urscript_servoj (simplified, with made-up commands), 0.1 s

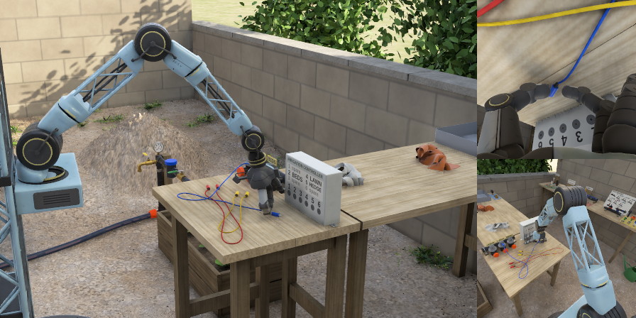R joints 8 44 -2 97 1 24 -71, 816 -135 23, 24 -6 -97, 48 87 7, 19, tips 0 -23 158, 30 125 157, 0 20 160, -30 125 157. Torso joints 459. Camera 84 -1986 883, 30 90 -32, 95 -32 0
servoj([0.1446, 0.7751, -0.0370, 1.6959, 0.0200, 0.4238, -1.2435])
rq_move(223)
set_thumb([0.000, -0.023, 0.158])
set_index([0.030, 0.125, 0.157])
set_middle([0.000, 0.020, 0.160])
set_ring([-0.030, 0.125, 0.157])
set_torso([0.459])

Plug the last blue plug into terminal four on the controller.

servoj([0.1621, 0.7752, -0.0179, 1.6973, 0.0197, 0.4119, -1.2651])
rq_move(224)
set_thumb([0.000, -0.022, 0.157])
set_middle([0.000, 0.019, 0.160])
set_ring([-0.030, 0.125, 0.156])
